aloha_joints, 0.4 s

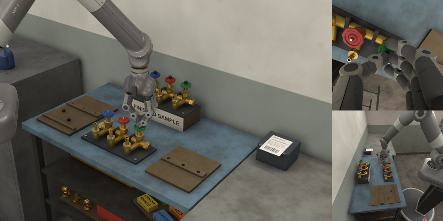R joints -28 34 -23 108 7 48 10, 577 85 130, 1 0 -100, 88 -48 1, 0, tips 0 -9 174, 30 5 177, 0 10 179, -30 4 177. Torso joints 810. Base. Camera 324 -1283 917, 22 85 -48, 97 -24 2
[-0.485, 0.602, -0.400, 1.877, 0.118, 0.842, 0.172, 0.00, 0.000, -0.009, 0.174, 0.030, 0.005, 0.177, 0.000, 0.010, 0.179, -0.030, 0.004, 0.177, 0.810, 0.000, 0.000, 0.000]

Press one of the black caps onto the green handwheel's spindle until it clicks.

[-0.474, 0.635, -0.387, 1.872, 0.139, 0.814, 0.171, 0.00, 0.000, -0.005, 0.174, 0.030, 0.005, 0.177, 0.000, 0.003, 0.177, -0.030, 0.003, 0.177, 0.809, 0.000, 0.000, 0.000]
